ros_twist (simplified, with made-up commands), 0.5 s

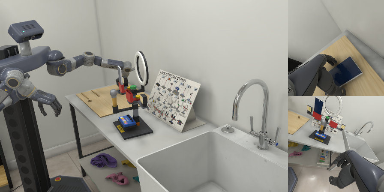R 350 -330 272, -7 16 -98, 91 42 0, 40, tips 15 19 125, 21 75 125, 4 74 125, -13 75 121, -28 77 110. L 361 686 29, 0 0 -100, 76 -65 0, 84, tips 15 3 124, 24 -97 126, 6 -96 125, -10 -40 66, -22 -39 59. Base. Camera 1168 -1475 828, -27 90 -36, 96 26 -8

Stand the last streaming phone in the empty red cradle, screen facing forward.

right_twist: {linear: {x: 0.000, y: -0.001, z: 0.000}, angular: {x: 0.00, y: 0.00, z: 0.00}}
right_gripper: {position: 0.040}
right_thumb: {thumb_x: 0.000, thumb_y: 0.000, thumb_z: 0.000}
right_index: {index_x: 0.000, index_y: 0.000, index_z: 0.000}
right_middle: {middle_x: 0.000, middle_y: 0.000, middle_z: 0.000}
right_ring: {ring_x: 0.000, ring_y: 0.000, ring_z: 0.000}
right_little: {little_x: 0.000, little_y: 0.000, little_z: 0.000}
left_twist: {linear: {x: 0.000, y: 0.001, z: -0.012}, angular: {x: 0.00, y: 0.00, z: 0.00}}
left_gripper: {position: 0.081}
left_thumb: {thumb_x: 0.000, thumb_y: -0.008, thumb_z: 0.000}
left_index: {index_x: 0.000, index_y: 0.004, index_z: 0.000}
left_middle: {middle_x: 0.000, middle_y: 0.007, middle_z: -0.001}
left_ring: {ring_x: 0.000, ring_y: 0.000, ring_z: 0.000}
left_little: {little_x: 0.000, little_y: 0.000, little_z: 0.000}
cmd_vel: {linear: {x: 0.000, y: 0.000}, angular: {z: 0.000}}
